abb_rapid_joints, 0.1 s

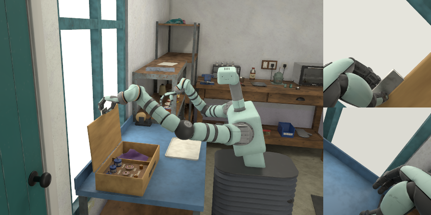R joints 54 61 10 110 102 -114 72, 574 -320 210, 16 26 -95, 99 0 17, 43, tips 13 12 105, 18 67 105, 3 67 105. L joints 103 57 -42 57 75 -69 40, 793 305 333, 48 -1 -88, -88 0 -48, 6, tips 13 -31 103, 17 -49 104, 3 -51 104. Torso joints 131. Base. Camera 290 1589 758, 16 -95 -28, -98 -17 3
T_ROB_R: MoveAbsJ [53.6,61.0,9.6,109.9,101.5,-114.5,71.7], vmax, fine, tool0;
T_ROB_R: g_MoveTo 43.2;
T_ROB_R: Set_thumb [12.7,11.5,104.6];
T_ROB_R: Set_index [17.9,67.3,105.5];
T_ROB_R: Set_middle [3.2,67.4,105.2];
T_ROB_L: MoveAbsJ [102.9,57.3,-42.2,56.8,74.8,-68.7,39.6], vmax, fine, tool0;
T_ROB_L: g_MoveTo 5.9;
T_ROB_L: Set_thumb [13.0,-31.4,103.4];
T_ROB_L: Set_index [17.5,-49.2,104.3];
T_ROB_L: Set_middle [3.4,-50.6,104.4];
Set_torso [130.9];
Set_base [0.0,0.0,0.0];

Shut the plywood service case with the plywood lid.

T_ROB_R: g_MoveTo 43.5;
T_ROB_R: Set_thumb [12.8,11.3,104.5];
T_ROB_R: Set_index [17.8,66.7,105.5];
T_ROB_R: Set_middle [3.2,67.1,105.2];
T_ROB_L: MoveAbsJ [102.1,59.2,-42.9,60.4,74.8,-68.6,41.8], vmax, fine, tool0;
T_ROB_L: g_MoveTo 3.2;
T_ROB_L: Set_thumb [13.1,-32.5,102.9];
T_ROB_L: Set_index [17.5,-48.2,104.3];
T_ROB_L: Set_middle [3.4,-49.6,103.6];
Set_base [0.0,0.1,0.0];
